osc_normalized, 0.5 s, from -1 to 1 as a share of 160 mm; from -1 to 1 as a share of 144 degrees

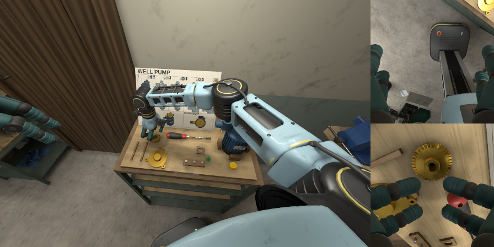R 542 -62 866, -5 -4 -100, 62 -78 1, 21, tips 19 -19 109, 19 18 109, -19 19 109, -19 -19 110. L 362 197 1205, 0 0 -100, 0 -100 0, 112, tips 19 66 131, 19 -66 131, -19 -66 131, -19 66 131. Base. Head -24 49. Camera 125 -31 1396, 60 -27 -75, -41 -91 0

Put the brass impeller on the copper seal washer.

[-0.014, -0.009, -0.208, 0.004, 0.002, 0.004, 0.63, 0.000, 0.000, 0.000, 0.000, 0.000, 0.000, 0.000, 0.000, 0.000, 0.000, 0.000, 0.000, 0.000, 0.000, 0.000, 0.000, 0.000, 0.000, -1.00, 0.000, 0.000, 0.000, 0.000, 0.000, 0.000, 0.000, 0.000, 0.000, 0.000, 0.000, 0.000, 0.000, 0.000, 0.000, 0.000, 0.000]
